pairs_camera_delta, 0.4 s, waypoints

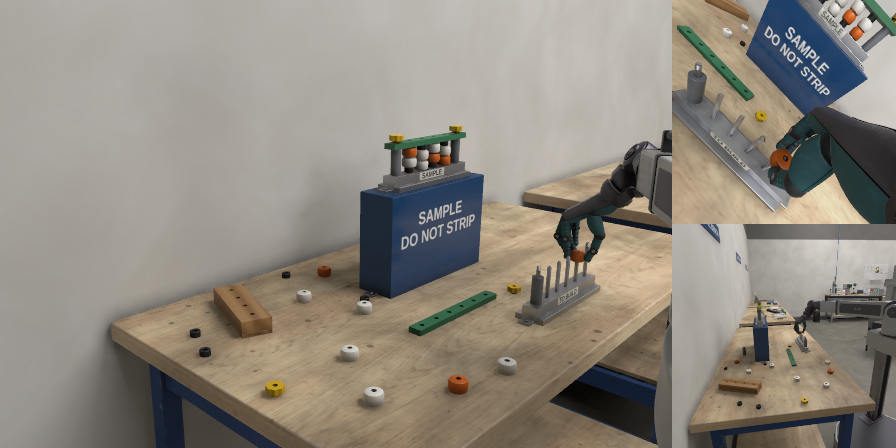R 506 62 1374, 0 96 27, -83 -15 54, 26, tips 15 25 122, 21 64 123, 4 68 123, -12 60 120, -28 62 108. Base. Camera 526, 0 -96 -27

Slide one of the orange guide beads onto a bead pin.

position x=+0 y=+38 z=+10 grip=-15 thumb thumb_x=+0 thumb_y=+2 thumb_z=+0 index index_x=+0 index_y=-2 index_z=+0 middle middle_x=+0 middle_y=+0 middle_z=+0 ring ring_x=+0 ring_y=+0 ring_z=+0 little little_x=+0 little_y=+0 little_z=+0 | base forward=+0 left=+0 turn_left=+0.0
